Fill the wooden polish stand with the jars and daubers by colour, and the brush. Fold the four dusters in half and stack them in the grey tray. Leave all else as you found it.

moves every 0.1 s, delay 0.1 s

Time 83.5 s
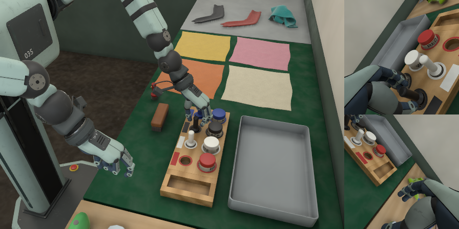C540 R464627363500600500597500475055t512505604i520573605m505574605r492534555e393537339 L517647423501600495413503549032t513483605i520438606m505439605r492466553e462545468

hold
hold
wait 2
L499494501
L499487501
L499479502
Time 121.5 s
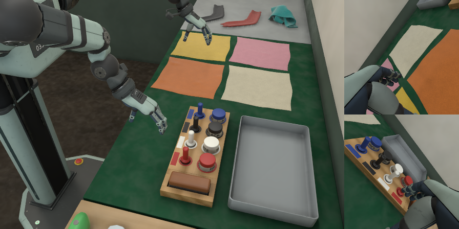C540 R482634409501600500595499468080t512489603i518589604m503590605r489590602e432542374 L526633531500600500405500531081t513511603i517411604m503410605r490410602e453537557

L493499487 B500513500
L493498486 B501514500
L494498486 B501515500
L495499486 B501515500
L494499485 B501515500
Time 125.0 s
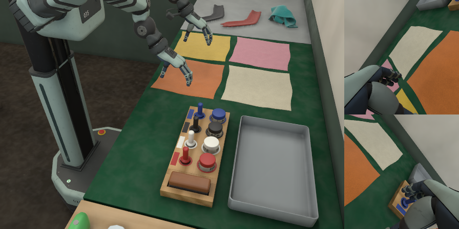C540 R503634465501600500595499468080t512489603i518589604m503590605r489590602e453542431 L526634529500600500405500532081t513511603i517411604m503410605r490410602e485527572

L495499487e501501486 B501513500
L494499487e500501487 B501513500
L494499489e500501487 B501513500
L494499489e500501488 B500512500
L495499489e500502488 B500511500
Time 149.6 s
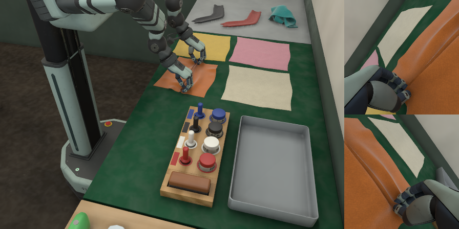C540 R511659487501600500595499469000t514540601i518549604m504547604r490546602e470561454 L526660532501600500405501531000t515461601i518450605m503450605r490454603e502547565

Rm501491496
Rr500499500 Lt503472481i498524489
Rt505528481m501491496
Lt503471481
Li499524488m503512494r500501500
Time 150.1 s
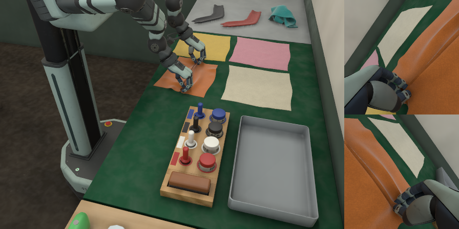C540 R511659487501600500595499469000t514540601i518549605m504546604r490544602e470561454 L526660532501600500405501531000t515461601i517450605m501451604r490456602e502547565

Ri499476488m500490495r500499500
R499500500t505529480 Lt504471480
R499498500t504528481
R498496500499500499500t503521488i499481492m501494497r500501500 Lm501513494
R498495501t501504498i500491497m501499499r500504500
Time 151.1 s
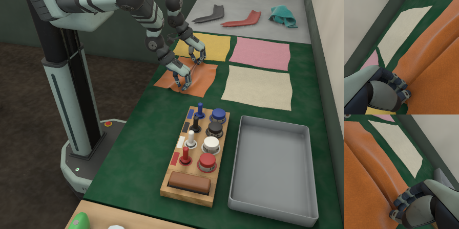C540 R509658487503600499595497469012t512526605i517551605m504551605r490551602e470559455 L526660532501600500405501531000t515461601i517450605m502451605r490457602e502547565

R496500502t500495500i500507500m500506500r500507500
R497500501499500499500t500492500i500510500m500509500r500509500 Lm502513494
Rt500491500i500510500m500510500r500510500
Rm500507500
hold
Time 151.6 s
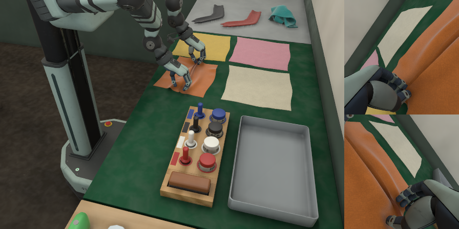C540 R508658488504600498595496469031t512518605i517562606m503561605r489562602e471559456 L526660532501600500405501531000t515461601i517450605m503451605r490457602e502547565

Lt503470480
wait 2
Lr500501500
R500499501
hold
R500500501 Lm501514493
R500500501
hold
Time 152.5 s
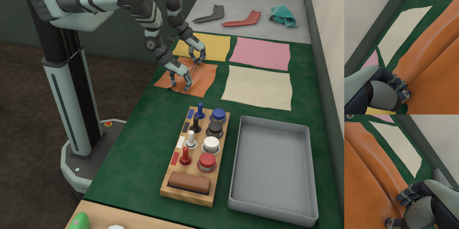C540 R508658488504600498595496469036t512515605i517564605m503564605r489564602e471559456 L526660532501600500405501531000t515461601i517450605m501452605r490458602e502547565

Lt504470479i499526487m504512494
hold
hold
R499501500
R498502500
R498503500
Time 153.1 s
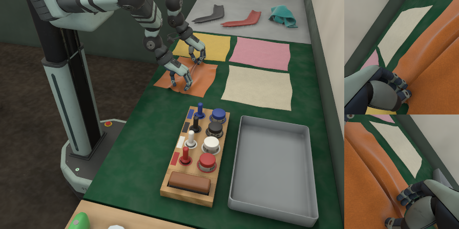C540 R508658488504600498595496469036t512515605i517564605m503564605r489564602e471560456 L526660532501600500405501531000t516461602i518450606m502452605r490458602e502547565

R498503501
R498503501
R498503500
R498503500
R498504500t501499500
hold
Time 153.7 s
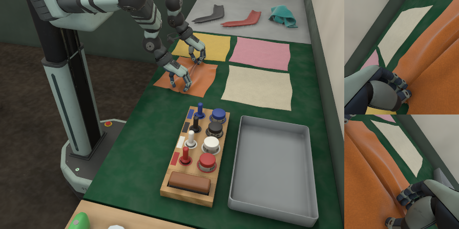C540 R507659488504600499595496469035t512516604i517564605m503564605r489564602e471561457 L526660532501600500405501531000t516461602i518450606m502452605r490458602e502547565

Rt501501500i500499500r500497500
Rt501510499i500494499m500497499r500494500
Rt502520496i500489498m500494499
R500503499500501499500t503528491i500485496m500492498
Rt505535485i500482494m500490497r500498500
Rt503521490i500487496m500491498r500496500
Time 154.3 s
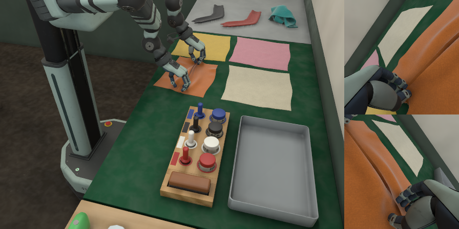C540 R507660488504600499595496469013t513530602i517554604m503559604r489558602e471561457 L526660532501600500405501531000t516461602i518450606m502452605r490458602e502547565

Rt501505499i500493499m500496500r500495500
Rt500496503i499496500m500500501r500495500
Rt500494504i499497500m500500501r500495500
Rt499493504i499498500m500500501
Rt499492503i500500501m500501501r500499500
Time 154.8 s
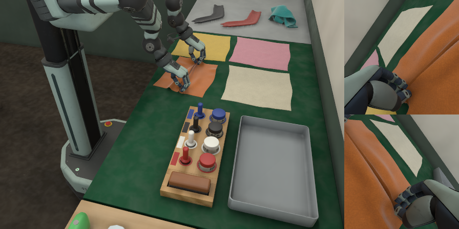C540 R508660488505600499595495468001t514538600i518551604m503553604r489552602e472561457 L526660532501600500405501531000t516461602i518450606m502452605r490458602e502547565

R498501500t499489503i500504501m500503501r500504500
Rt499487503i500506501m500504501r500506500
Rt500488502i500506501m500504501r500506500
Rt500487502i500506501m500504501
Rt499489503i500502501m500501501r500499500
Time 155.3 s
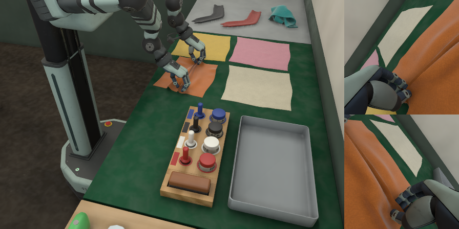C540 R507660488505600499595495468012t513530603i517554605m503555604r489556602e472561457 L526660532501600500405501531000t516461602i518450606m502452605r490458602e502547565

Rt500494502m500501501
Rt500505500i500495499m500498500r500494500
Rt501515495i500490497m500495498
Rt502521491i500486495m500492497
Rt504527486i499484494m500490496r500497500
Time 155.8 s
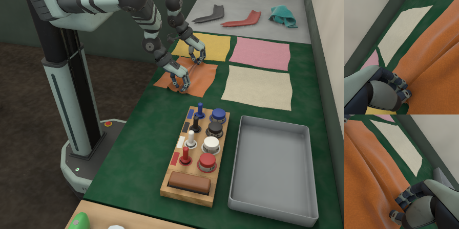C540 R507659488504600499595495468010t513531603i518552604m503555605r489552603e472561457 L526660532501600500405501531000t516461602i518450606m502452605r490458602e502547565

Rt503518491i499488496m500493498
Rt503520488i499486494m500494498
Rt504523486i500483493m501494498r500498500
Rt504525484i500481491m501492497r500497500
Rt505525483i498481491
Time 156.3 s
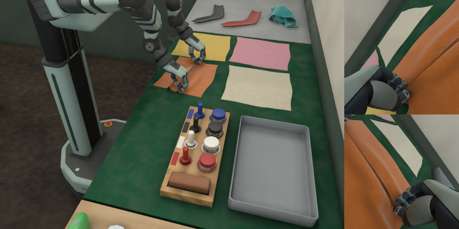C540 R507660488504600499595495469000t513540600i518549604m503548603r490549602e472561457 L526660532501600500405501531000t516461602i518450606m502452605r490458602e502547565

Rt504525483i496481491m500491497
Rt505525483i498480491r500499500
Rm500491496r500499500
Rt505526482i497479490m501490496r500498500
Rt505527482
hold
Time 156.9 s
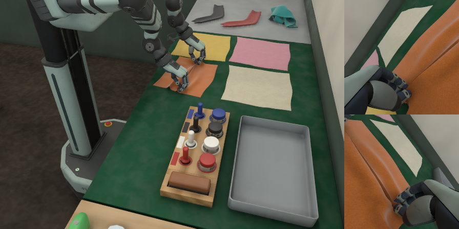C540 R507660488505600499595495468000t514540600i519548604m504547604r490545602e472561457 L526660532501600500405501531000t516461602i518450606m502452605r490458602e502547565

hold
Ri497478489r500499500
Rt505528481m500489495
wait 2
R499500501m499489495 L498501500
R500498501 L498499500
R500495500t505528480r500499500 L498496500
R500491500i497477489 L497492500
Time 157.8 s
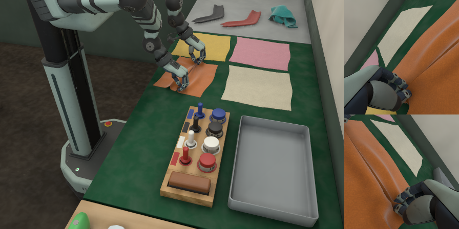C540 R508659488504600499595496468000t514541601i519548605m503547604r490544602e472561457 L526659532500600500405500531000t516461602i518450606m502452605r490458602e501547566

R500488500i497477488 L498488500499500499500
R500486501t505529480 L498486500
R500484501500499500500i498476488m502489495 L498485500500500499500
R501482500 L499483500500500499500
R501481500i498476488 L499481499500500499500
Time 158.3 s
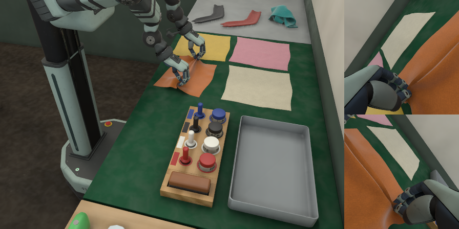C540 R508652488504600499595496469000t513541601i518548605m504547605r490543602e470556456 L526653532501600500405501531000t516461602i518450606m502452605r490458602e499542567

R501480500500500499500t505529479r500499500 L498480499
R502479501m499488494 L498480500499499499500
R502479500 L498480501
R501480500e493490494 L498480500500500499500
R501480500500499500500i498476487 L498479500500500499500
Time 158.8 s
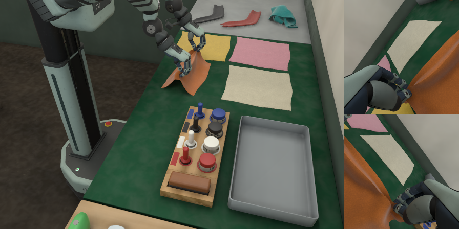C540 R509642488505600499595495469000t513541601i518548605m504547605r490542602e467548455 L525643532503600499405503530000t516461602i518450606m502452605r490458602e495533569

R502480499t505530479 L498479499500499499500
R502479499500499500500 L498479500500499499500
R503479499 L500480500500499499500
R504480499500499500500 L502480499
R506481498 L504481499
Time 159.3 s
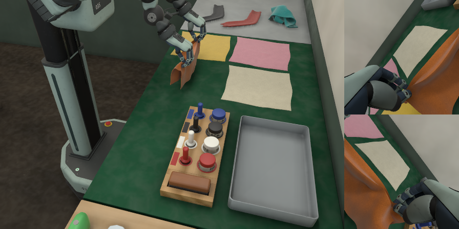C540 R511631488505600499596495471000t513541601i518548605m504547605r490542602e462541453 L525632532505600499404505529000t516461602i518450606m502452605r490458602e489525572

R508482497 L506481498
R508483498 L507483498e497495510
R508485498 L507485498
R507487498 L506488499
R506488498 L506489498
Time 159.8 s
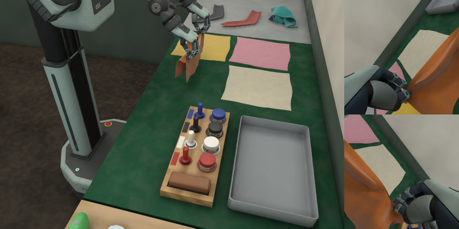C540 R515623486505600499596495471000t513541601i518548605m504547605r490542602e458537451 L529623531504600499404505529000t516461602i518450606m502452605r490458602e486521577

R504491499i498475487 L504491498
R503493499 L503492499
R502494500 L502494500
R501496500 L501496500
R500498500 L500498500
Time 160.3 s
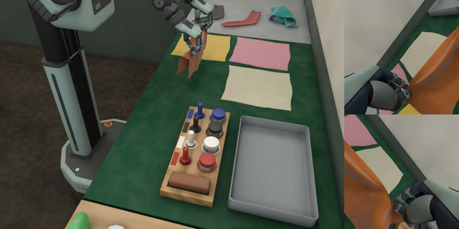C540 R518619485505600499596495471000t513541601i518548605m503547605r490542602e456535451 L531619530504600499404505529000t516461602i518450606m502452605r490458602e484519578

hold
hold
hold
hold
L499500501
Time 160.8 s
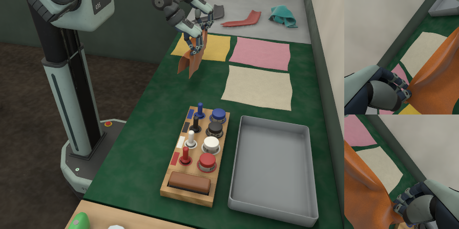C540 R518618485505600499596495471000t513541601i518548605m503547605r490542602e456535451 L532619530505600499404505529000t516461602i518450606m502452605r490458602e484519578

L499500502
hold
hold
hold
hold
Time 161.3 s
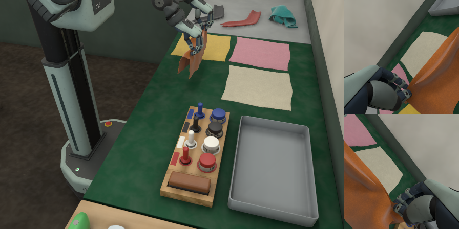C540 R518618485505600499596495471000t513541601i518548605m503547605r490542602e456535451 L532619530505600499404505529000t516461602i518450606m502452605r490458602e484519578

hold
hold
hold
R501498499 L501498498
R503496497 L503496496
R505494494 L504494494
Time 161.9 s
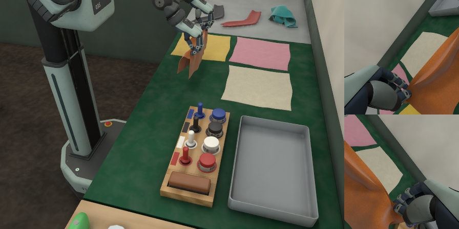C540 R519618485505600499596495471000t513541601i518548605m503547605r490542602e456535451 L532619530505600499404505529000t516461602i518450606m502452605r490458602e484519578

R506492491500501501500 L506492492500500501500
R508490489 L509490490
R510489488500500501500 L510489489500500501500
R511488487500500501500 L512488487
R512487486501501501500e498503494 L513486486500501501500
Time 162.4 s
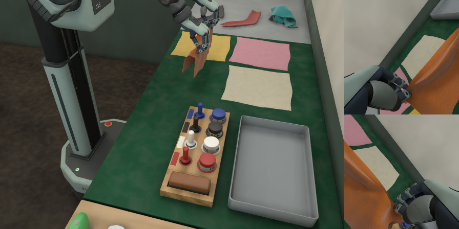C540 R524613479503600499596497471000t513541601i518548606m503547605r490542602e454534448 L538614524503600499404503529000t516461602i518450606m502452605r490458602e484519576

R512487487501501501500e499504495 L512487486
R510489488500500502500 L511488487500500501500
R508491490 L509490490500500501500
R507492492 L507492493500500501500
R504494495500501500500 L504494495
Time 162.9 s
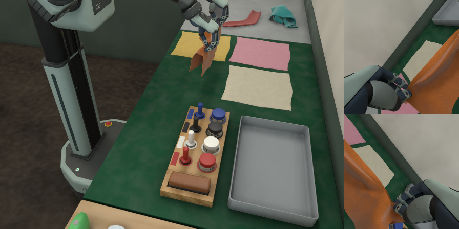C540 R529608473500600500595499470000t513541601i518548606m503547605r490542602e453534446 L543608518501600499405501530000t516461602i518450606m502452605r490458602e484520573

R502495497 L502496497
R501497499 L501498499
L500499500500500500500
hold
L499499501
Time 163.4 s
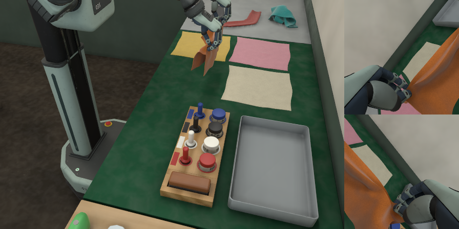C540 R531607471500600500595499469000t513541601i518548606m503547605r490542602e453534447 L544607516501600499405501530000t516461602i518450606m502452605r490458602e484521572

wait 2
R498499501
L499499502
hold
L499499501
hold
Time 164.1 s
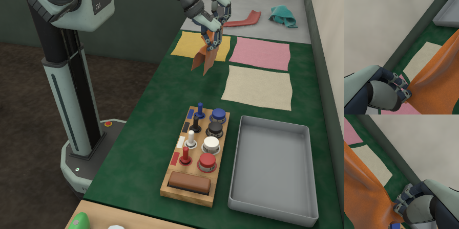C540 R530607472500600500595499469000t513541601i518548606m503547605r490542602e453534447 L544607516501600499405501530000t516461602i518450606m502452605r490458602e484521572

hold
hold
hold
B502497500
B505489500
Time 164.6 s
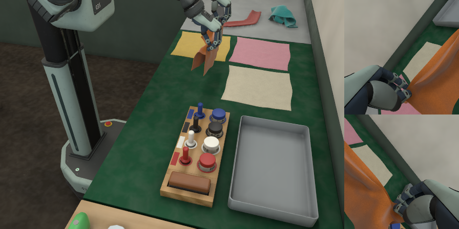C540 R530607472500600500595499469000t513541601i518548606m503547605r490542602e452534447 L544607516501600499405501530000t516461602i518450606m502452605r490458602e484521572

B510480500
B514471500
B518463500
B522455500
B525449500
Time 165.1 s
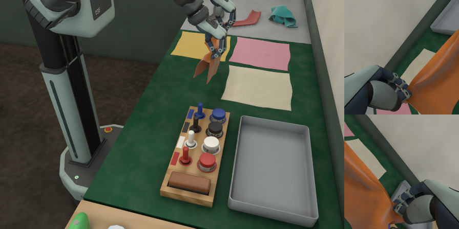C540 R533607456500600499595499469000t513541601i518548606m503547605r490542602e455534433 L547607501500600499405501530000t516461602i518450606m502452605r490458602e486521559

B527444500
B529441500
B530438500
B531437500
B530437500
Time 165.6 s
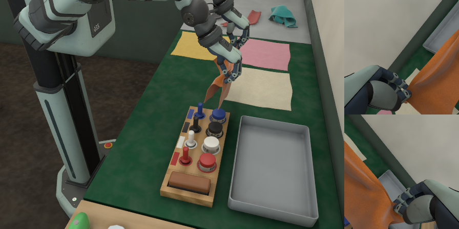C540 R538607419500600500595499470000t513541601i518549606m503547605r490542602e461534393 L552607463501600499405501530000t516461602i518450606m502452605r490458602e492521519

B530439500
B528442500
B526447500
B523453501
B520460500
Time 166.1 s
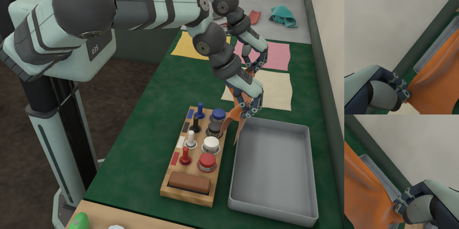C540 R543607388500600500595500470000t513541601i518548606m503547605r490542602e465534366 L557607432501600500405501530000t516461602i518450606m502452605r490458602e496521491

B516467500
B512475500
B507484500
hold
hold
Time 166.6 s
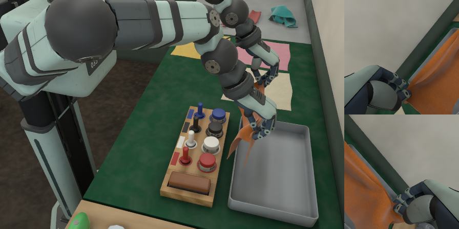C540 R545607373500600500595500470000t513541601i518548606m503547605r490542602e467534349 L559607417501600500404501530000t516461602i518450606m502452605r490458602e499520474

hold
hold
hold
hold
hold
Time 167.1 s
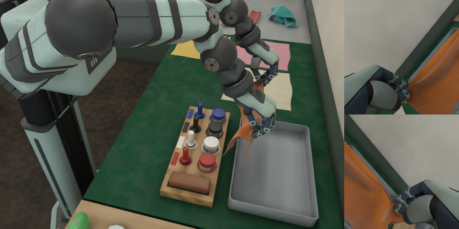C540 R545607374500600500595499470000t513541601i518549606m503547605r490542602e467534348 L559607418501600499404501530000t516461602i518450606m502452605r490458602e499521474

hold
hold
hold
hold
hold
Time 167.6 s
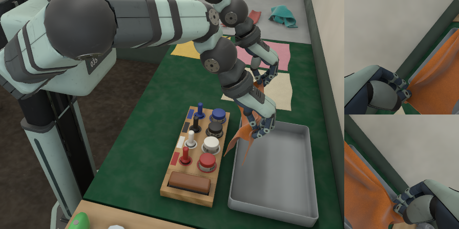C540 R545607374500600500595499470000t513541601i518548606m503547605r490542602e467534348 L559607418501600499405501530000t516461602i518450606m502452605r490458602e499521474

hold
hold
R499501501 L499501501
R499503501 L499503501
R499506500 L499506500
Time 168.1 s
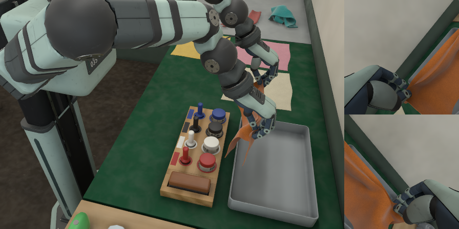C540 R545607374500600500595499470000t513541601i518548606m503547605r490542602e468534348 L559608418501600499404501530000t516461602i518450606m502452605r490458602e499521474

R499508500 L499508499
R498510499 L498510499
R498512499 L498512500
R498514500 L498514500
R499514500500499500500 L499514500
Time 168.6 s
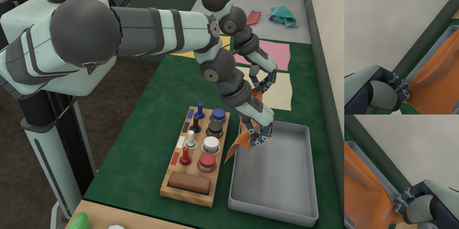C540 R545613373500600500595499470000t513541601i518548606m503547605r490542602e469537348 L559614418501600499404501530000t516461602i518450606m502452605r490458602e501524472

R499515500 L499515500
R499515499 L499515500500499500500
R499515499 L498516500m502513493
R498515499 L499515499
R498515500 L499515499
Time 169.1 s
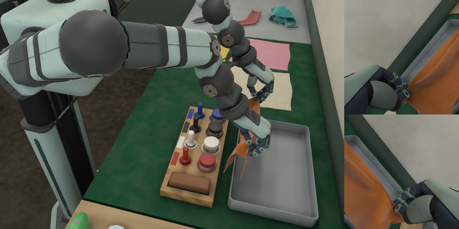C540 R545621372500600500596500470000t513541601i518548606m503547605r490542602e471540347 L559622417500600499404500529000t516461601i518450606m502456604r490458602e504527469

R499515500 L499515500t503470479m502507497r500501500
R500515499500499500500 L499515500501500500500
R502515499 L501515499i498527487m502506497
R503515499501500501500 L503515499500500501500t503469479
R504514499 L504514499m502507497
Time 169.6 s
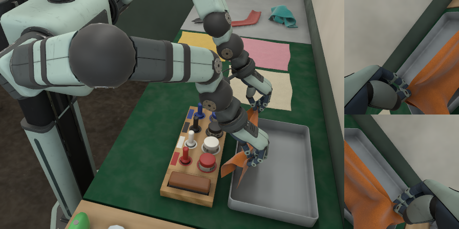C540 R546630372500600500596500471000t513541601i518548606m503547605r490542602e473545346 L559630416500600500404500529000t516460601i518450606m502459603r490459602e507532466

R506513499500500501500 L506513499500500502500i498528486
R507512498500500502500 L507513499501500502500t503469478m501508496r500501500
R508512498 L508512498
R509511498501500502500 L508512498500500501500
R509511497 L509511498500500502500i497529485r500501500
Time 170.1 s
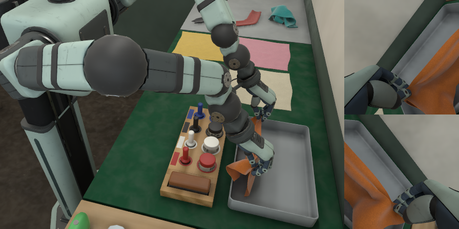C540 R550637370497600501596503471000t513541601i518549606m503547605r490542602e477550348 L563637415497600501404497529000t516460602i518449606m502460603r490460602e510538463

R510510497500500501500e508514504 L510510498t503468477
R510510497500500501500 L511510497500500501500
R511509497500500501500 L511509497501500501500
R511509497500500501500 L511509497501500501500m502506496
R510509498501500502500 L510510498500500502500i497530485
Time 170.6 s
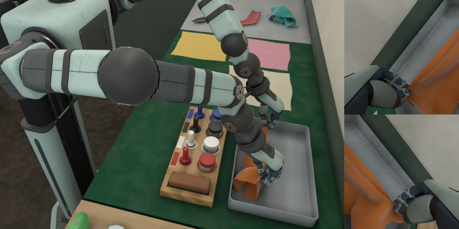C540 R556643368494600502595506471000t513541601i518549606m503547605r490542602e481555350 L569643413494600502404493529000t516459602i519449607m502461603r490461602e513546461

R510509498 L511510498
R510510498500500501500 L511509498500500501500
R511509497500500501500 L510509498501500501500r500501500
R511509497500500501500 L511509497501500501500
R511509497500500501500 L511509497500500501500m502507496
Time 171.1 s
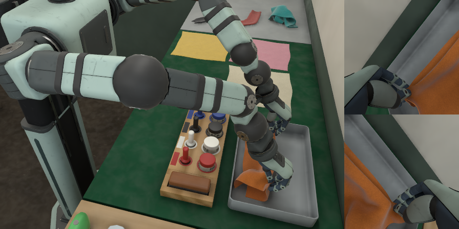C540 R562648367491600503595509471000t513541601i518549606m503547605r490542602e484561354 L575649412491600503405490528000t516459602i518449607m502461602r490461602e515554458

R510509497501500502500 L511509497500500501500
R511508497 L511509498500500501500
R512507497500500501500 L511508497500500501500
R511507497 L512507497500500501500
R511506497500500501500 L511506498500500501500
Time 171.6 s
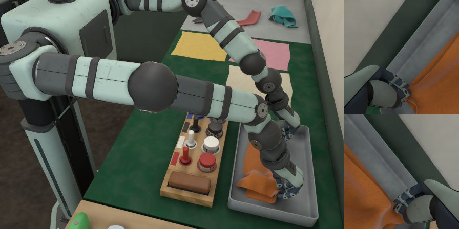C540 R568653365488599504595513471000t513541601i518549606m503547605r490542602e488568361 L582654409488599504405488529000t516459602i518449607m503461603r490462602e516564455

R509505497 L510505498
R507503498 L508503498500500500500
R505502499 L505502499
R504501499500500500500 L503501500500500500500
R501500500 L501500500
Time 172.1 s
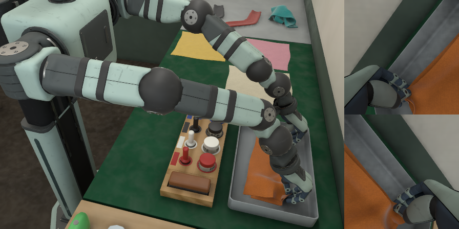C540 R574655363487599504595514471000t513541601i518549606m503547605r490542602e491576368 L587656408487599504405487528000t516459602i518449607m503461603r490462602e516574452

hold
hold
hold
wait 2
R496498500 L497499502
hold
